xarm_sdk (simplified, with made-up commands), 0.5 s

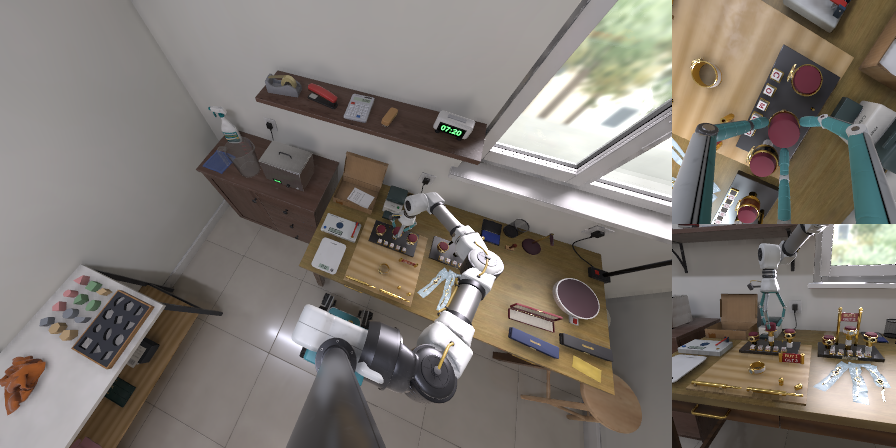R 615 -110 130, 0 0 -100, 100 -3 0, 54, tips 0 -33 200, 29 17 199, -29 17 200. Base. Camera 34 16 1259, 39 17 -91, 38 -92 0
arm.set_servo_cartesian([614.6, -110.0, 130.3, -179.9, 0.0, 88.1])
arm.set_gripper_position(265)
arm.move_thumb(0.0, -33.4, 199.6)
arm.move_index(29.4, 16.8, 199.4)
arm.move_middle(-28.8, 17.2, 199.8)
base.move(0.0, 0.0, 0.0)

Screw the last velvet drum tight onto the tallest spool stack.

arm.set_servo_cartesian([614.3, -109.4, 128.8, -179.9, -0.1, 90.3])
arm.set_gripper_position(266)
arm.move_thumb(0.0, -33.0, 198.8)
arm.move_index(28.9, 17.0, 199.4)
arm.move_middle(-29.0, 17.3, 199.8)
